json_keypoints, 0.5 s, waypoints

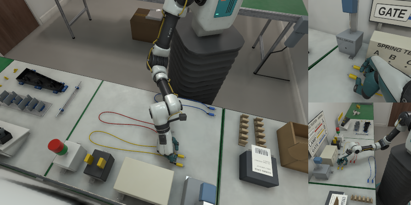R 526 -313 832, 22 45 -86, 90 -44 0, 9, tips 17 30 106, 18 64 108, 7 43 75, -10 40 66, -22 39 59. Base. Camera 723 -461 1587, -54 12 -83, 22 98 0
{"arm": {"points": [499.5, -367.5, 935.8, 512.5, -306.6, 832.1, 538.7, -319.4, 832.1], "thumb": [17.4, 29.8, 106.3], "index": [17.7, 64.5, 107.5], "middle": [6.6, 43.4, 74.6], "ring": [-10.1, 39.7, 66.1], "little": [-21.7, 39.3, 59.2]}, "base": [0.0, 0.0, 0.000]}

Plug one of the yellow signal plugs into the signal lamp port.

{"arm": {"points": [506.3, -345.2, 915.8, 517.4, -290.0, 808.8, 543.4, -303.2, 808.6], "thumb": [17.4, 29.7, 106.3], "index": [17.7, 64.6, 107.4], "middle": [6.5, 43.4, 75.0], "little": [-21.2, 38.5, 59.5]}, "base": [-0.1, 0.1, 0.000]}
